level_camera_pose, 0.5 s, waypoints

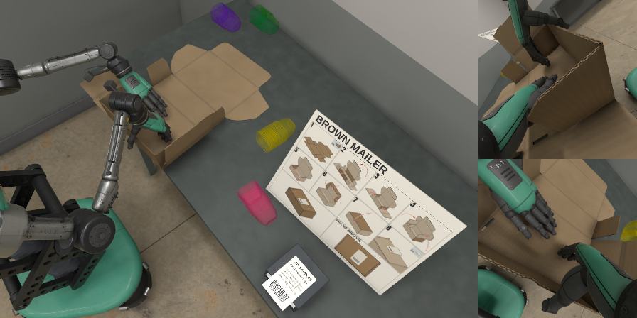R -271 929 582, -30 92 -25, 68 40 61, 96, tips 13 -9 122, 21 105 124, 4 107 125, -13 107 122, -28 105 102. L -319 994 748, 7 100 -4, -72 8 69, 30, tips 55 -104 74, 27 -143 97, 4 -155 100, -18 -145 97, -39 -120 88. Base. Camera 1794, 2 87 49, 100 -2 0
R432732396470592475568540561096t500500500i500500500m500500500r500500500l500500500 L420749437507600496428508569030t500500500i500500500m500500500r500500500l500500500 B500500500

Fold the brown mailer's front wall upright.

R433732396466590473569544558096t502502501r500501500l499500500 L419752437500600500430500571015t501500500i499501501m507531524r500500501l500498497
